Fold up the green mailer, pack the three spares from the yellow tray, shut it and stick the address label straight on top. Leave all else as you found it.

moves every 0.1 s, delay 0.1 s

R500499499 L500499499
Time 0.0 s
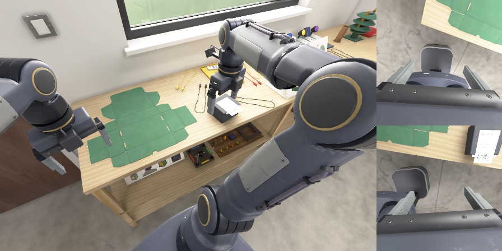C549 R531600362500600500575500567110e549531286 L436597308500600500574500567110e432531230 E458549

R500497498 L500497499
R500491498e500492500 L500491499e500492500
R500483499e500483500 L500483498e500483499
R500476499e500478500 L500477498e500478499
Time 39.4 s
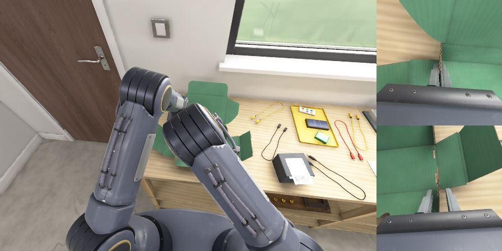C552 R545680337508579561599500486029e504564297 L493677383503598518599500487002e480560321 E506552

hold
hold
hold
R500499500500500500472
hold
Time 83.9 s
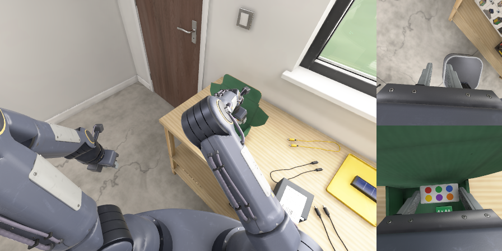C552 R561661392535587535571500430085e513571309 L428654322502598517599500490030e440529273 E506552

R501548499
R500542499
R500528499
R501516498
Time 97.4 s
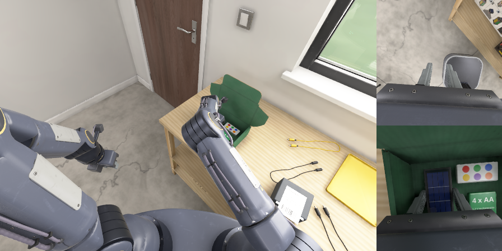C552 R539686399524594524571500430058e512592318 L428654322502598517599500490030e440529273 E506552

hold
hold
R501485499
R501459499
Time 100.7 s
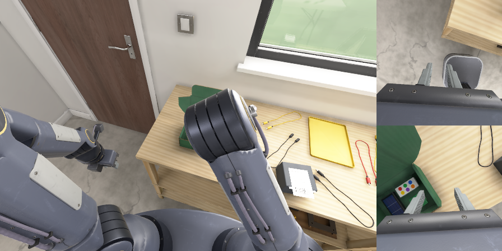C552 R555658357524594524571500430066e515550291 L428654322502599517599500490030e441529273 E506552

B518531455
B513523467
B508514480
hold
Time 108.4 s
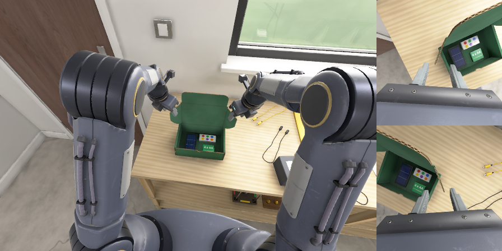C552 R553637371484594529589501545046e554537289 L481637378522594525578499437046e473539298 E506552

R537500510517470513500 L467499518514529484500
R528505512516472513500 L476504518513528484500
R515513516514471515500 L488512519511530483500e463534538
R500522519512469516500 L504523518508531482500
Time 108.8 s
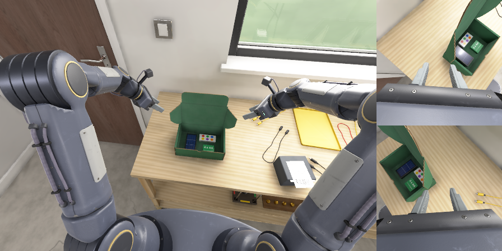C552 R566637375457583536566502575046e582543290 L470637385550583526548498412046e445542307 E506552

R486531520510470516500e525557546 L519532516505530482500
R476529513507475515500 L526529507504525484500
R470518501505484513500 L527518494502516486500
R472506491504490509500 L526506485501509490500
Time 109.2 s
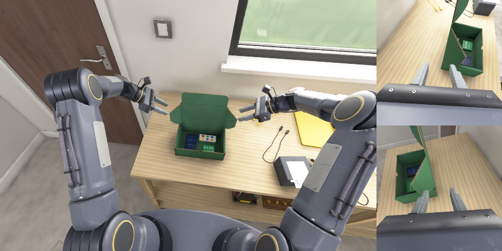C552 R559649382424563519525501597046e593565306 L478650391578563503504500400046e437563325 E506552

R474500487502492505500 L523500482500508495500
R476500490500492502500 L522500485500508499500
R477500495500494500500 L521500490500507500500
R478499498500496499500 L521499493500504500500
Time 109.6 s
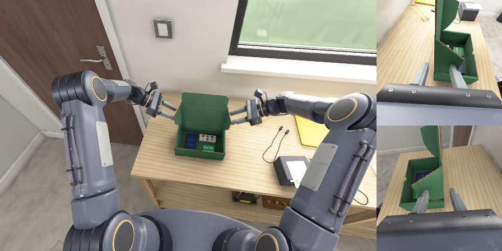C552 R549650379419557511513500599046e594569309 L488651385581558493492500400046e438567328 E506552

R478500499 L520499495
R482499499 L516499496
R491499499 L509500497500500500500
hold
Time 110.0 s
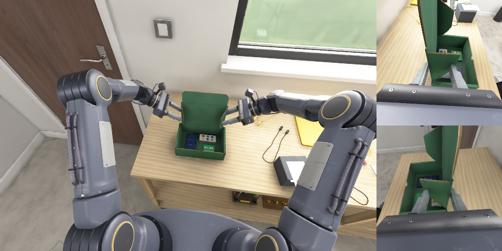C552 R541650379419558509511500599046e591568311 L495651384581558491489500401046e441566328 E506552

hold
hold
R494500504500500500460 L507499502500500500460
R488500509500500500460 L513500505500500500460
R488500510500500501460 L514500507500500500460e512506506
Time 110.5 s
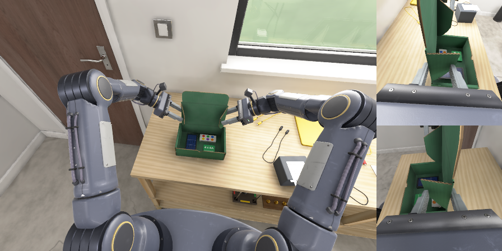C552 R540650379419558509511500599046e590568312 L496651384581558491489500401046e442567329 E506552

R492500508500500500460 L510499506
R495500503500500500470 L506499503501500500460
hold
R499499499
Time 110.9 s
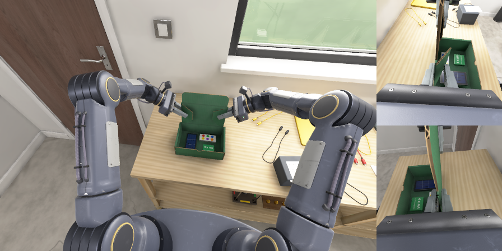C552 R536651383419557508511500599008e588571314 L500651387581558491489500401013e445569330 E506552

hold
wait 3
L501499499500499500527
hold
L497499498
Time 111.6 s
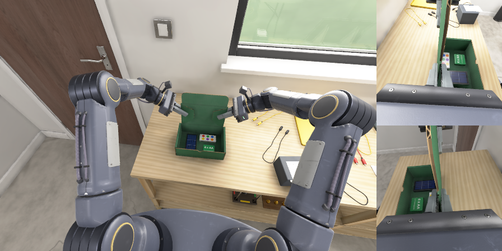C552 R536651383418557508510500600008e588571314 L500651387581558490488500401007e445569330 E506552

L490499497
L469495498
L452490503500499502500
L461479514501499514500
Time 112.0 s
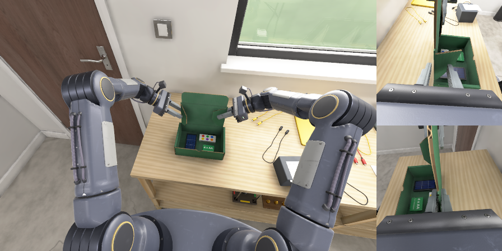C552 R536651383418557509511500599007e587571314 L491650386581558491489500401034e442568329 E506552

L482470524503500526500
L501463529505500533500e548482492
L512465526506499535500
L528467517510498535500
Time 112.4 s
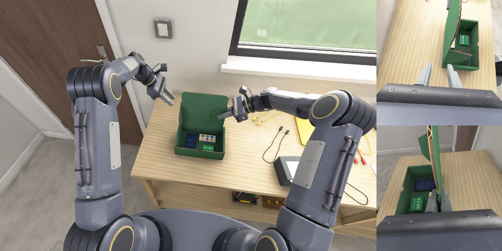C552 R536651383418557509511500599007e588571314 L484640395560580494489500401034e450561326 E506552

L541471507513497532500
L549472500514497529500
L552475496513498526500
L554483491508499516500
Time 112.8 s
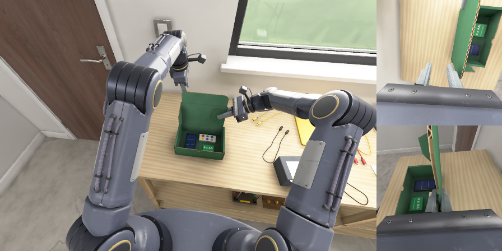C552 R536650383418557509511500599007e587571314 L502626400512599512490513401034e475555318 E506552

L554491485e538511489
L533497478501500501500
L509500473
L496505473
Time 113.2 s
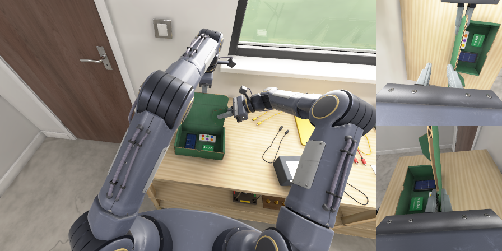C552 R536650383418557509511500599007e587571314 L519622393501598518490518402033e491556310 E506552

L496512476
L497519482
L498524488
L499525494
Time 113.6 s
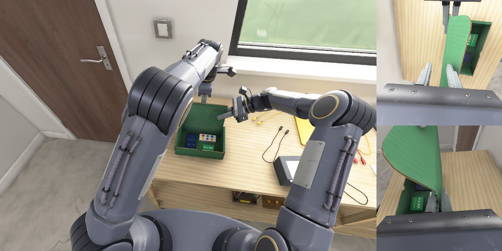C552 R536651383419557508509499600008e587571315 L518627385502598518489518402033e490549304 E506552

L499523498499500500500
L499522499497500500500
L499521498495500500500
L499524497492500501500
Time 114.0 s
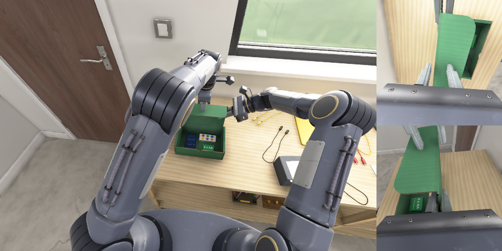C552 R536650383418557509511500599007e587571314 L518635384501599514489514402034e491551305 E506552

L499527496490500501500
L498522497493500501500
L498511499497500500500
hold
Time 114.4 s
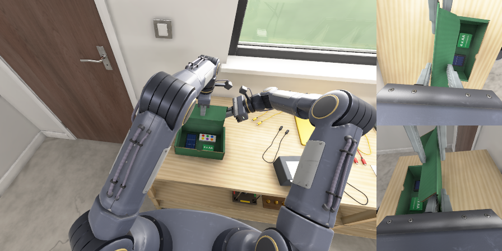C552 R536650383418557509511500599007e587571314 L518643383500600504489504401034e492557311 E506552

L499501499
R499499498500501500539
R501499499 L499501498
R504499499500502500500 L499501496501501500500
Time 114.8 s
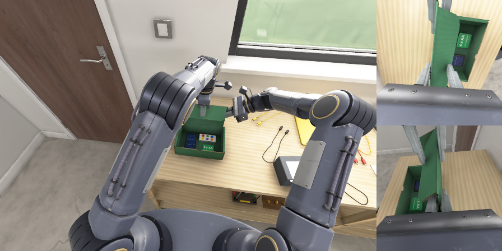C552 R536650383418557509511500599007e587571314 L518643382500600503489503401034e492557311 E506552

R507499495 L500501493501501500497
R511498489 L500501493500501500508
R525496487 L500500496500501500500
R540493485 L498501497501500500506
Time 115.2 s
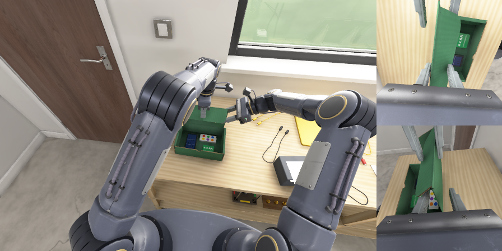C552 R540650380419557510513500599046e589569312 L518643380500600503487503401034e492556310 E506552

R547490480e516492484 L497504486506500499490e503487483
R543488473 L495508473511500498490
R536488465 L495513466514500498497
R533491460498501501500 L496518466516500498490
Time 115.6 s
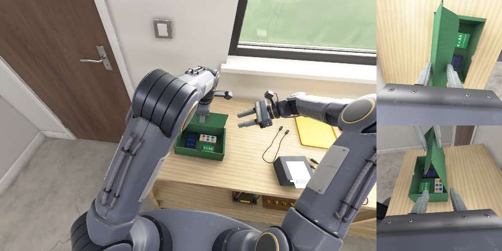C552 R559646371419557511513500599046e596565305 L517645373502599515487515402028e492550302 E506552

R531494458489510507500 L496523468516500498507
R530497456479519513500 L496527472516499498500
R529497456475523516500 L497529477515499498500
R530497457475524518500 L497530480511500498500
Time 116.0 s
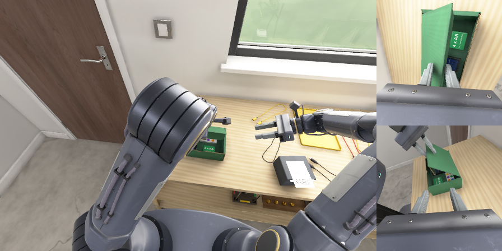C552 R573644353414549516530523593046e604560293 L516655361504592538488538408026e495544288 E506552

R530497456476524520500 L496526484498500500500
R531496456476525521500 L497521488484500502496
R531496456477525522500e514501479 L497518491473500503500e486510539
R532496455479524523500 L497516493468500504500
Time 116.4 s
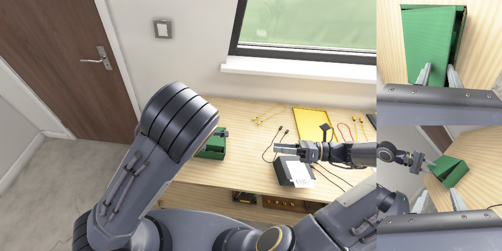C552 R587643335411532534547563562046e611559283 L515665355503595530488531406036e498547290 E506552

R533497455481524523500 L498515495467500504500
R536497454481525525500 L498512497469500504500
R535497455484524525500 L498507499481500502500
R537497453486525527500 L498502499492500500500
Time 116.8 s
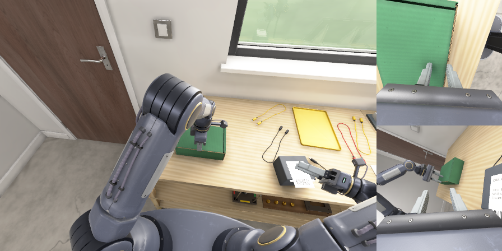C552 R602642316421515559535591524046e617561273 L515671354498599488487488402031e494556308 E506552

R538497452488525528500e519516468
R537497455490524526500e517514457
R523498472494515516500e510507467
R506498490
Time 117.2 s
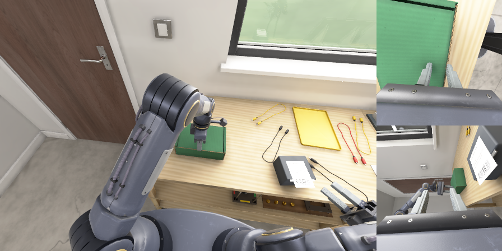C552 R618641297443500582502600501046e625567259 L514670354498599485487485402032e493558311 E506552

R499499500
hold
L498501499499500501503
L499501499499500501503
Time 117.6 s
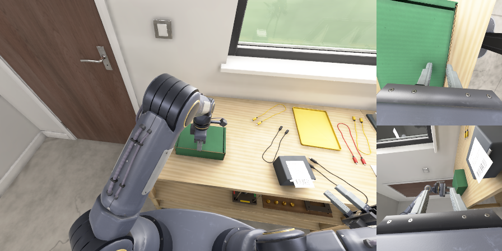C552 R618641296444500583500600500046e626567255 L515671354498599485487485402031e493558311 E506552

R498499499
R498499498 L499501499500500500503
hold
hold
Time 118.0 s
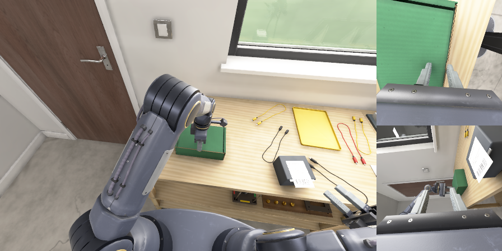C552 R618641296444500583500600500046e626567255 L515671354498599485487484402034e494558311 E506552

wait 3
R497525499500500500484e512520492 L499492500
R496551500e523544492 L499481504
R498558504 L503468522504500499500
R498550510 L505460542509500499500
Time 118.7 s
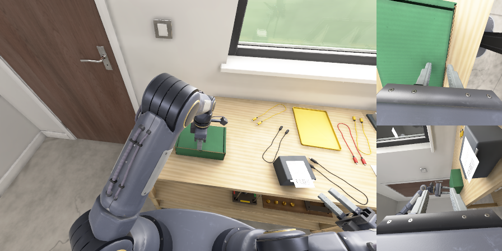C552 R618651296444500583500600500046e631576253 L515667354498599485487484402034e493556310 E506552

R498537516 L505457553511500498500e498500503
R498523519 L505460550509500498500
R499512521 L503474532506500499500
R499504520 L500492509
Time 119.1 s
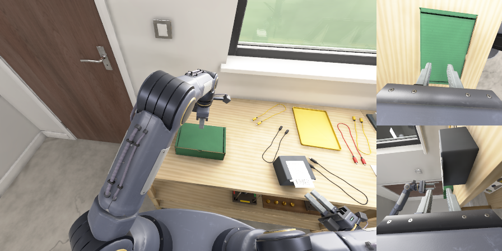C552 R617668303444499583500600500030e636592256 L517650375500600498487498401034e491556311 E506552

R499500516
R499499512500501500500 L499499499
R499499506
hold
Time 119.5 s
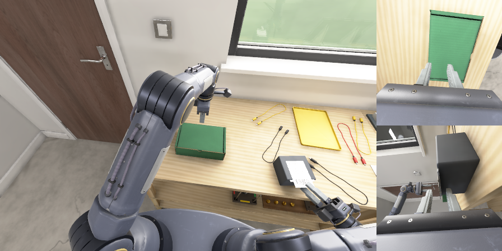C552 R617670310444500583500600500030e636593259 L517648377500600500487500401034e491556311 E506552

hold
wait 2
L499499498
hold
L499499498
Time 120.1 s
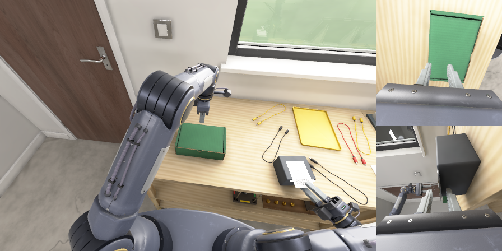C552 R617670310445500583500600500030e636593260 L517648377500600500487500401034e491556311 E506552

hold
hold
hold
R499499499500500500470 L499500499500500500478
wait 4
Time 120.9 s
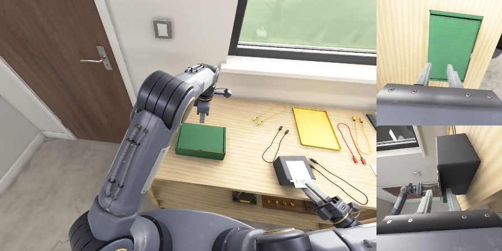C552 R617670310445500583500600500030e636593260 L517648377500600500487500401028e491556311 E506552

hold
hold
hold
R499495499
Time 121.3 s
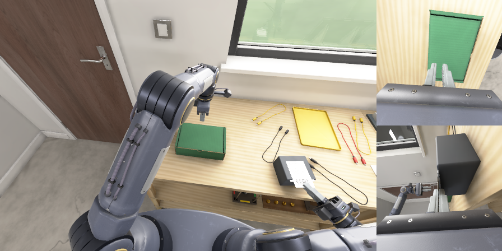C552 R617670310445500583500600500000e636593260 L517648377500600500487500401012e491556311 E506552

R499489499
R499481496
R499474492
R500468490
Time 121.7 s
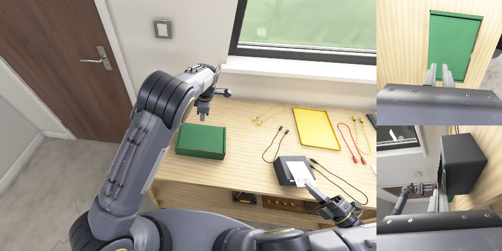C552 R617666310445500583500600500000e635589259 L517648377500600500487500401012e491556311 E506552

R499463490
R486469499500500500500
R462484515499501500500
R445496528498502500500
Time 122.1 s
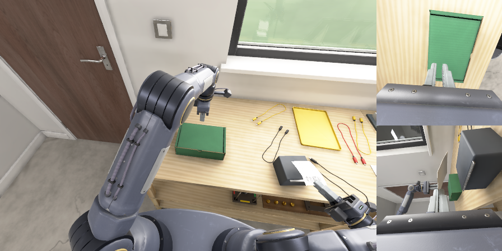C552 R615652307445500584500600500000e630576257 L517648377500600500487500401012e491556311 E506552

R440500531498502500500e494494520
R439501530498502500500
R440501529497502500500 L499499499
R440501530497502500500
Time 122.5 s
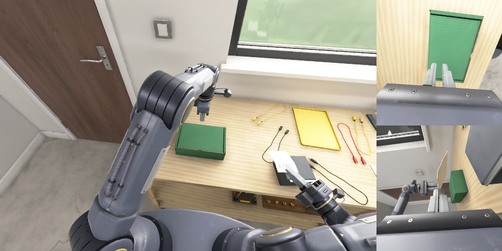C552 R592652320448502585500600497000e627572264 L517648377500600500487500401012e491556311 E506552

R440501530498502500500
R439501530498502500500
R440501530497502500500
R440501530497502500500
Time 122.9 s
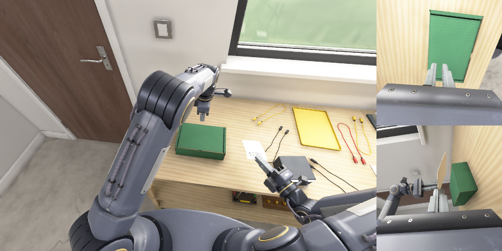C552 R569652331450505587499600494000e627578276 L518648377500600500487500401012e491556311 E506552

R439501531497503500500
R439502531498503499500
R441502530498502499500
R441501531498502500500
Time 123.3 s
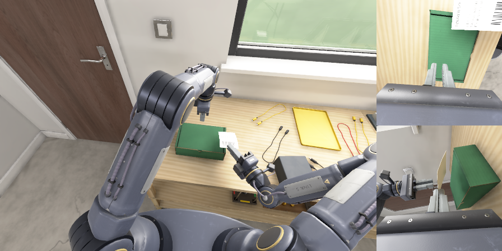C552 R541653346453508588499599490000e619589297 L518648377500600500487500401012e491556310 E506552

R441500531498503500500
R453501524498503500500e461514535
R477500511e482508515
R495499503
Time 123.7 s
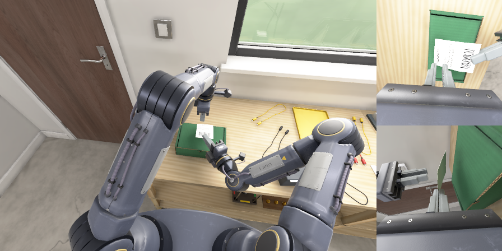C552 R517653358456511589498599486000e602596316 L518648377500600500487500401012e491556310 E506552

hold
hold
hold
hold
R501499500
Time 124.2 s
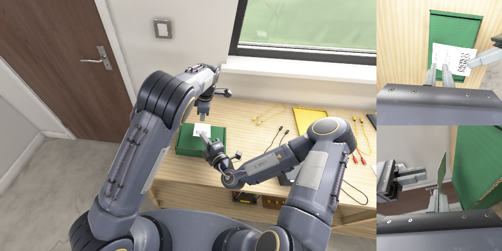C552 R516653359457512589498599486000e601597317 L518648377500600500487500401012e491556310 E506552

hold
hold
R499500499
hold
R499501499 L499501499
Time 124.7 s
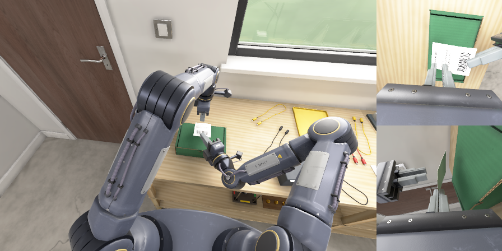C552 R516653359457511589498599486000e601597317 L518648377500600500487500401012e491556310 E506552

R497510498500502500500 L501509499501500500500
R495520497500503500500 L502520498502501500500
R496522497 L502529498
R499518499 L500535499
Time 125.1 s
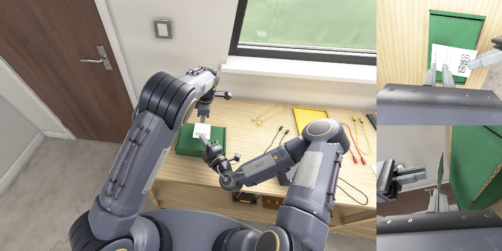C552 R515658359459511590498599486000e599602319 L518652377500600501487501401012e492557311 E506552

R500513501 L499535500
R500508503 L499532500
R500503502 L500525499e507515507
L499517499e506511505
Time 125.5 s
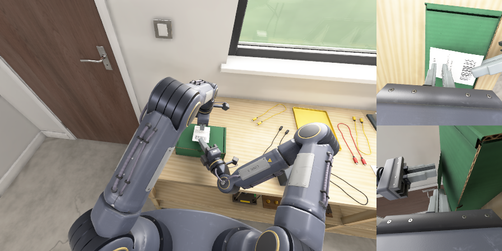C552 R515664359459511590497599486000e598608320 L519667377500600501486501401012e495564315 E506552

Re501501499 L499508499
R499499499
hold
hold
